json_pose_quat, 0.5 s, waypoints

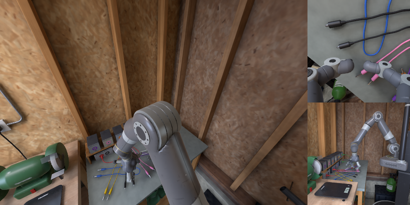R 424 242 77, 3 -12 -99, 99 -15 5, 16, tips 0 -21 158, 30 125 157, 0 19 160, -30 125 157. Base. Camera 30 147 847, 86 -9 -49, -11 -99 0
{"arm": {"position": [0.424, 0.242, 0.077], "rotation": [0.055, 0.759, 0.648, -0.029], "gripper": 0.016, "thumb": [0.000, -0.021, 0.158], "index": [0.030, 0.125, 0.157], "middle": [0.000, 0.019, 0.160], "ring": [-0.030, 0.125, 0.157]}, "base": [0.000, 0.000, 0.000]}

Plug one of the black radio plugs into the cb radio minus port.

{"arm": {"position": [0.391, 0.237, 0.072], "rotation": [0.027, 0.923, 0.383, -0.032], "thumb": [0.000, -0.022, 0.159], "index": [0.030, 0.124, 0.157]}}
